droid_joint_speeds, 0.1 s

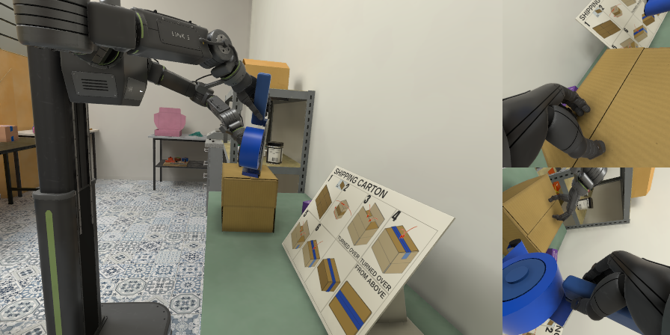R joints 57 77 -58 125 70 -40 -33, 510 -250 1162, 62 -14 -78, 31 95 8, 16, tips 14 23 105, 17 52 105, 4 52 103, -10 45 100, -23 38 87. L joints 72 38 -101 102 41 -44 60, 520 66 965, -3 -8 -100, -90 44 0, 47, tips 13 -10 105, 17 -69 106, 4 -71 104, -11 -71 102, -23 -73 92. Torso joints 863. Base. Camera 401 -973 1165, 12 97 -20, 99 -11 6

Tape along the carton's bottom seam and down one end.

[0.06, -0.28, -0.18, -0.05, -0.02, 0.01, -0.41, 0.98, 0.000, 0.000, 0.000, 0.000, 0.000, 0.000, 0.000, 0.000, 0.000, 0.000, 0.000, 0.000, 0.000, 0.000, 0.000, 0.00, 0.00, 0.00, 0.01, 0.00, -0.01, 0.00, 0.40, 0.000, 0.000, 0.000, 0.000, 0.000, 0.000, 0.000, 0.000, 0.000, 0.000, 0.000, 0.000, 0.000, 0.000, 0.000, -0.002, 0.000, 0.000, 0.00]
